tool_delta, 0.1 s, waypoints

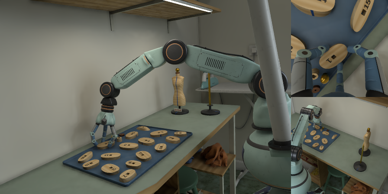R -237 391 997, -23 96 -16, -89 -14 44, 54, tips 0 -38 146, 25 15 145, -32 21 146. Base. Camera 419, -2 19 98, 100 9 0

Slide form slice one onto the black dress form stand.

R502501493500500499485t500507499i500500500m505494499 B500500500
